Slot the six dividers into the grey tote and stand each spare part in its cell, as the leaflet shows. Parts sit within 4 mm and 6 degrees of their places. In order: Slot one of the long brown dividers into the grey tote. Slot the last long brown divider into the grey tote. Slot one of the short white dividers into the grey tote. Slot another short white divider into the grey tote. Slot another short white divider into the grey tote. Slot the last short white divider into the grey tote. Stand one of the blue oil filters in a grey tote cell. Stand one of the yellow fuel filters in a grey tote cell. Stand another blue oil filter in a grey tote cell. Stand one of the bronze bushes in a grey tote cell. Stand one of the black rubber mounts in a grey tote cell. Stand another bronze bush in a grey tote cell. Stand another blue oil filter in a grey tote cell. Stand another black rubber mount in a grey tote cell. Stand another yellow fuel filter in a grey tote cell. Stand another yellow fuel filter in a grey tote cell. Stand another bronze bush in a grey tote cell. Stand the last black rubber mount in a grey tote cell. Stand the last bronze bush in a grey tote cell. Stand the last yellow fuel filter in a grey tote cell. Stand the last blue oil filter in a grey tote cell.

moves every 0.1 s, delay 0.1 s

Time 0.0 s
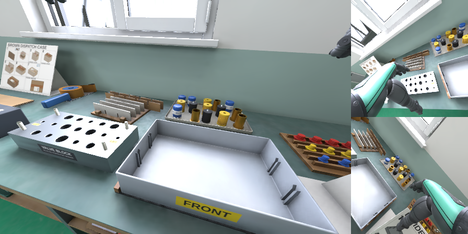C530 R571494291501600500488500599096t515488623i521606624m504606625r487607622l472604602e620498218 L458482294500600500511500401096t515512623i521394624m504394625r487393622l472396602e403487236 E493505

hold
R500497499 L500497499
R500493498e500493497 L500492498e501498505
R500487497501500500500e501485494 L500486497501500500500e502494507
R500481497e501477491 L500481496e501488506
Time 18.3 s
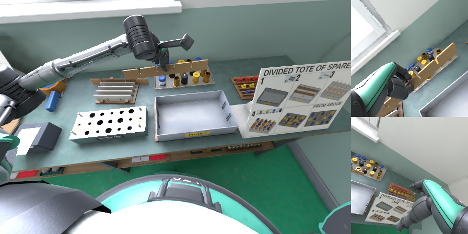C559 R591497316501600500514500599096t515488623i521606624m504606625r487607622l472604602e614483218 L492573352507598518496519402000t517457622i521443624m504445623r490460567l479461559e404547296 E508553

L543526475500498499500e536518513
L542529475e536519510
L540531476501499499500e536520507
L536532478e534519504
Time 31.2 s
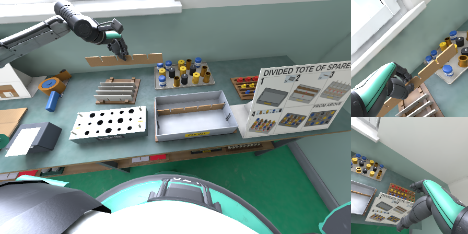C559 R591497316501600500514500599096t515488623i521606624m504606625r487607622l472604602e614484218 L442575376505599511490511401000t517456622i522442624m504444623r490460566l479461560e385535279 E508553

L549486471501499499500
L549490469501499498500
L549495468e515502518
L549499468501500499500e518503520
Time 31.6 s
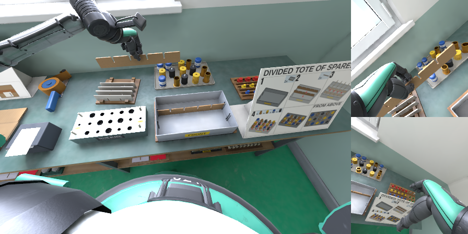C559 R591497316501600500514500599096t515488623i521606624m504606625r487607622l472604602e614484218 L465567363507599514492514401000t517456622i522442624m504444623r490460566l479461560e389536284 E508553

L549504467501499499500e522506522
L548509466501499499500e526508523
L546514465501499499500
L545517465501499499500
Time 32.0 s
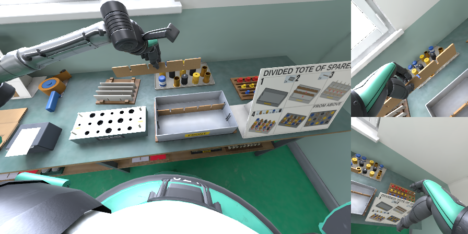C559 R591497316501600500514500599096t515488623i521606624m504606625r487607622l472604602e614484218 L485569350508599515494516401000t517456622i522442624m504444623r490460566l479461560e397539293 E508553

L543521465501499499500
L541524466501499499500
L539527466501499499500e538518515
L538529466501499499500e539519513
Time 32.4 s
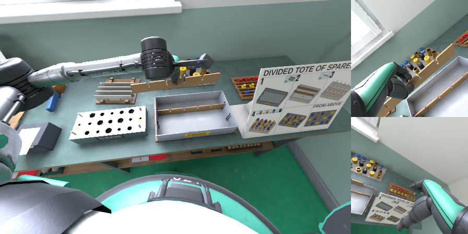C559 R591497316501600500514500599096t515488623i521606624m504606625r487607622l472604602e614484218 L502577336509598517496518402000t517456622i522442624m504444623r490460566l479461560e411545301 E508553

L536532466501499499500e540521509
L533533468e538523505
L524529476501500499500e529519500
L515523485e517514499
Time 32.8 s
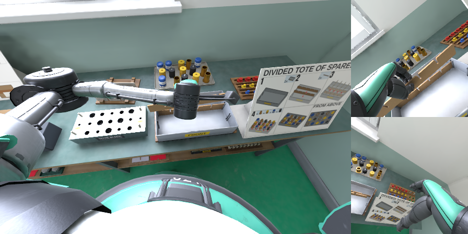C559 R591497316501600500514500599096t515488623i521606624m504606625r487607622l472604602e614484218 L517589322510598519497519402000t517456622i522442624m504444623r490460566l479461560e427554305 E508553

L506513493e508507498
Le503502499
hold
L500500500
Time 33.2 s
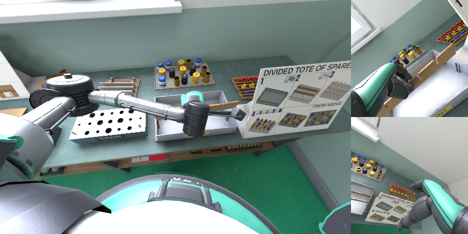C559 R591497316501600500514500599096t515488623i521606624m504606625r487607622l472604602e614484218 L521596318510598520497520402000t517456622i522442624m504444623r490460566l479461560e432558304 E508553

L500501500
L501505501
L500509502
L500511502
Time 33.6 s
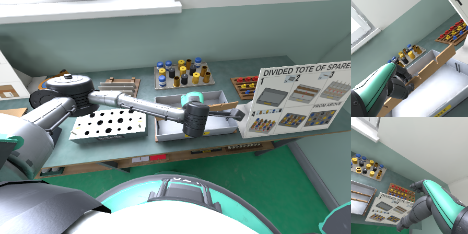C559 R591497316501600500514500599096t515488623i521606624m504606625r487607622l472604602e614484218 L521597318510598519497520402000t517456622i522442624m504444623r490460566l479461560e432558304 E508553

L500512501
L501513500
L501513499
L500510499
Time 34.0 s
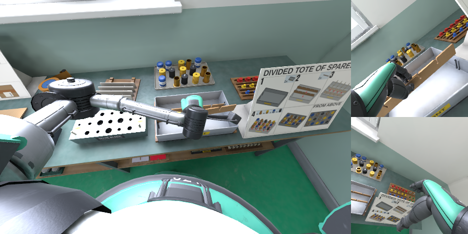C559 R591497316501600500514500599096t515488623i521606624m504606625r487607622l472604602e614484218 L522602319510598519497520402000t517456622i522442624m504444623r490460566l479461560e432560303 E508553

L498508499
L497506500
L497504500499500501500
L498505500499500503500
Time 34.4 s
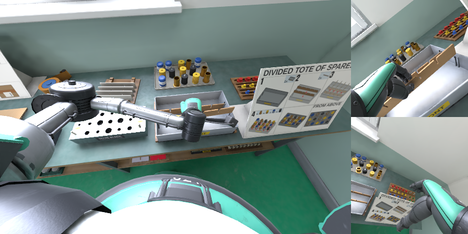C559 R591497316501600500514500599096t515488623i521606624m504606625r487607622l472604602e614484218 L521605319510598519497520402000t517456622i522442624m504444623r490460566l479461560e431561303 E508553

L499506500499500505500
L500508500499500505500e508498503
L500507500500500505500
hold
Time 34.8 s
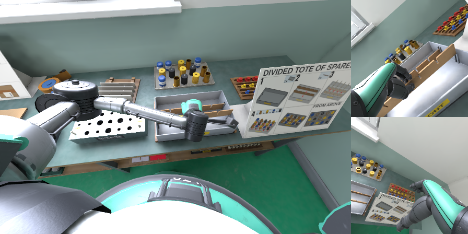C559 R591497316501600500514500599096t515488623i521606624m504606625r487607622l472604602e614484218 L521608319505598518496518402000t518456622i522442625m504444623r490460566l479461560e433561303 E508553

hold
hold
L498503499500500503500
L498506499500500505500
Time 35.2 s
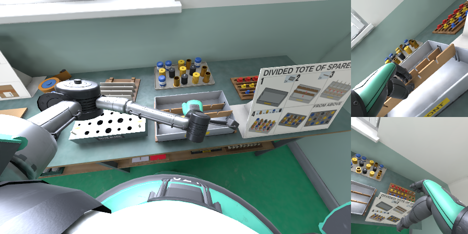C559 R591497316501600500514500599096t515488623i521606624m504606625r487607622l472604602e614484218 L521609319503598518495518402000t518456622i522442625m504444623r490460566l479461560e434561303 E508553

L500506500
L501505500499500502500
L501504500500500500500
L500505500500500497500
